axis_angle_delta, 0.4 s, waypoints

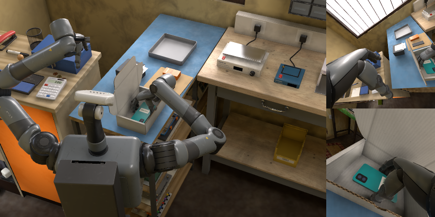R 546 -94 901, -13 6 -99, 38 93 0, 78, tips 17 -1 124, 28 94 125, 6 94 124, -17 97 121. L 476 138 1280, 0 0 -100, -100 0 0, 96, tips 17 13 122, 29 -106 123, 6 -107 125, -18 -107 121. Base. Camera -854 -300 2282, 72 6 -69, 6 -100 -2

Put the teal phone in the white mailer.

right position: 0.0 0.0 2.0; rotation: -0.58 0.80 0.12 0.5; gripper: 8.0; thumb: 0.0 0.0 0.0; index: 0.0 0.0 0.0; middle: 0.0 0.3 0.0; ring: 0.0 -0.3 0.0
left position: 0.1 0.0 0.0
base: 0.0 0.0 0.0
